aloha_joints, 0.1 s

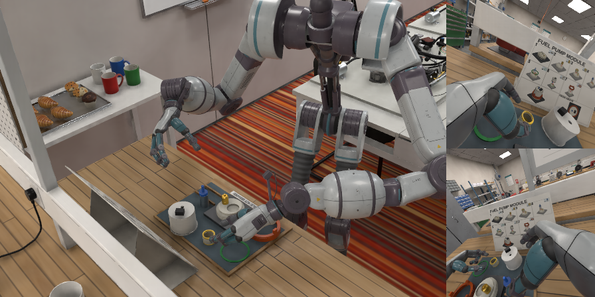R joints 0 28 30 138 56 -68 50, 504 -338 191, 34 68 -64, 90 -44 1, 103, tips 21 -4 153, 30 120 154, 6 119 154. L joints 61 36 -68 106 26 -30 97, 678 -111 72, 0 -84 -55, -100 0 0, 34, tips 21 -21 153, 22 -96 155, 9 -54 93. Torso joints 512. Camera 1674 485 1175, -72 -40 -57, -45 89 -7
[1.058, 0.620, -1.182, 1.845, 0.460, -0.531, 1.687, 0.29, 0.021, -0.021, 0.153, 0.022, -0.096, 0.155, 0.009, -0.054, 0.093, -0.001, 0.493, 0.519, 2.407, 0.981, -1.186, 0.871, 0.87, 0.021, -0.004, 0.153, 0.030, 0.120, 0.154, 0.006, 0.119, 0.154, 0.512]

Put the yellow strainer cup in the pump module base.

[1.053, 0.611, -1.181, 1.840, 0.452, -0.533, 1.688, 0.29, 0.021, -0.020, 0.153, 0.021, -0.096, 0.155, 0.009, -0.054, 0.092, -0.001, 0.493, 0.519, 2.407, 0.981, -1.186, 0.871, 0.87, 0.022, -0.004, 0.153, 0.030, 0.120, 0.154, 0.006, 0.120, 0.154, 0.512]
